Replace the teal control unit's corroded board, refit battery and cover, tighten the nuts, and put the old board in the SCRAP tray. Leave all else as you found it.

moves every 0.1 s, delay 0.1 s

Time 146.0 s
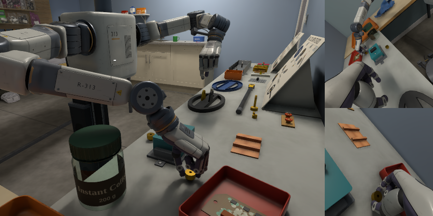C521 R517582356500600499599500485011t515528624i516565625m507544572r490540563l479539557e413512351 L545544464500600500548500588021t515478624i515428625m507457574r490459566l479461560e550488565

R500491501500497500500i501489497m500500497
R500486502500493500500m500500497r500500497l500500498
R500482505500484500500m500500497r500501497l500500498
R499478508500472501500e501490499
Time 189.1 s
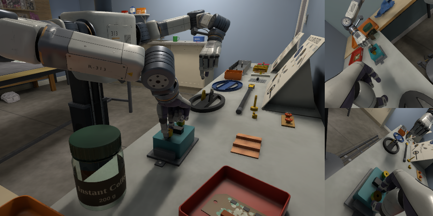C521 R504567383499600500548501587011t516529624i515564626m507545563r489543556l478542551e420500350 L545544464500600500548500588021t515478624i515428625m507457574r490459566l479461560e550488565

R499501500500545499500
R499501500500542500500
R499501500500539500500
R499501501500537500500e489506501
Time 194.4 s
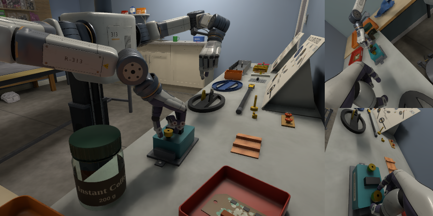C521 R504567383500600500587500550020t515522625i515572625m506543574r490540566l479539560e407500351 L545544464500600500548500588021t515478624i515428625m507457574r490459566l479461560e550488565

R500500500501449499500
R500500501501444500500
R501500501500441500500
R501500501500441500500e553501506
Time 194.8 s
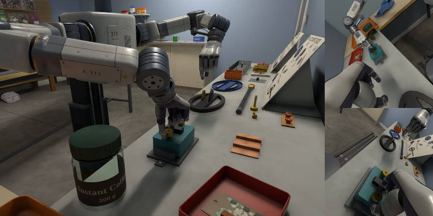C521 R504567383500600500537500593020t515522625i515572625m506543574r490540566l479539560e419505350 L545544464500600500548500588021t515478624i515428625m507457574r490459566l479461560e550488565

R501501500500441499500
R500500500499441500500e552493513
R500501500499441500500e549491515
R500499499499441500500
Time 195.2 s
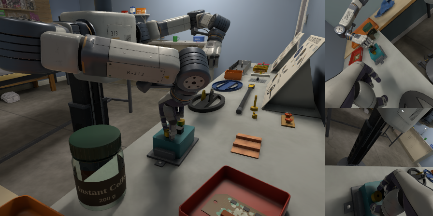C521 R504567383501600501460499592020t515522625i515572625m506543574r490540566l479539560e439505353 L545544464500600500548500588021t515478624i515428625m507457574r490459566l479461560e550488565

R500500499499441500500e534495514
R500500499499440500500e530490514
R500501500499440499500e526480514
R499501500499442499500
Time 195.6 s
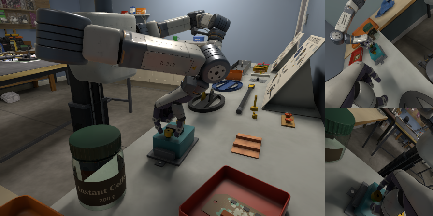C521 R504567383500600502407500536020t515522625i515572625m506543574r490540566l479539560e453502358 L545544464500600500548500588021t515478624i515428625m507457574r490459566l479461560e550488565

R500499500499448500500
R500500500499457500500e503508501
R500499499499473500500e497514497
R500500499
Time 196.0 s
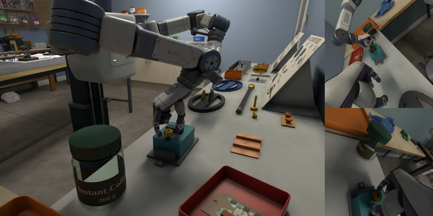C521 R504567383500600500406500466020t515522625i515572625m506543574r490540566l479539560e458499360 L545544465500600500548500588021t515478624i515428625m507457574r490459566l479461560e550488565

hold
hold
hold
hold
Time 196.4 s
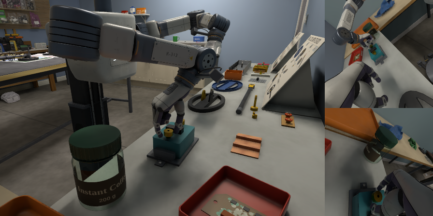C521 R504567383500600500410500457020t515522625i515572625m506543574r490540566l479539560e457502360 L545544464500600500548500588021t515478624i515428625m507457574r490459566l479461560e550488565

Rt500506500i500496500
hold
Rt500506500i500495500
Rt500506500i500495500
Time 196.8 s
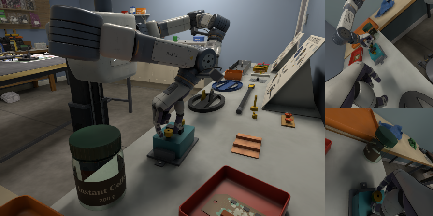C521 R504567383500600500410500457015t515526625i515569625m506543574r490540566l479539560e457502360 L545544464500600500548500588021t515478624i515428625m507457574r490459566l479461560e550488565

Rt500500499i500495500
Rt500502499i500499500
Rt501509498i501493498m500500499r500500499l500500499
Rt502517496i502487496m500500497r500500497l500500497
R500500500500501500500t502521494i503482494l501500497
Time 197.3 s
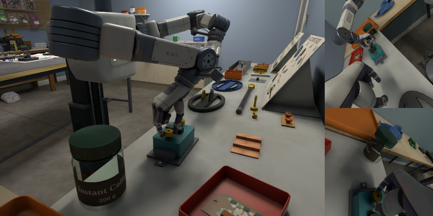C521 R504567383500600500409500457012t515528625i515566625m506543574r490540565l478539560e457502360 L545544464500600500548500588021t515478624i515428625m507457574r490459566l479461560e550488565

R500500500500512500500m500500497r500500497e502491502
R499500500500527500500m500500497r500500497l501501498e502482503
R500500500500543500500m500500497l501500498e499486501
R500500500501553500500m500500497r500500497l500500498
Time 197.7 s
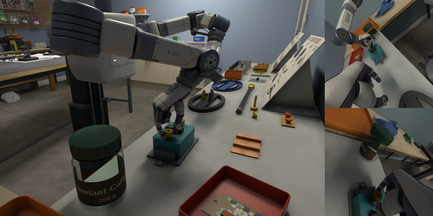C521 R504567383500600500404500472010t515529625i516565625m506544570r490540562l479540556e458498360 L545544464500600500548500588021t515478624i515428625m507457574r490459566l479461560e550488565

R499500500501558500500e485507491
R499500500500559500500m500500497r500501497l500500498
R499500500500559500500e471506486
R499500500500559500500t503520494m500500497l500501498
